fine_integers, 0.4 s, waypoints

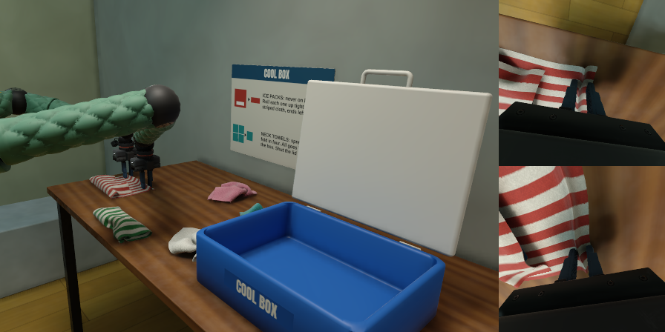R 792 -55 14, 1 0 -100, 99 -16 1, 19. L 818 122 14, 0 0 -100, 99 -16 0, 18. Camera -76 -1317 525, 74 61 -27, 64 -77 3
79162,-5500,1352,23881,20323,42,1851,81839,12230,1355,23859,20368,35,1785

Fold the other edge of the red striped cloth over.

78521,-5469,1094,23920,20362,-57,879,81232,12394,1087,23897,20406,-78,903
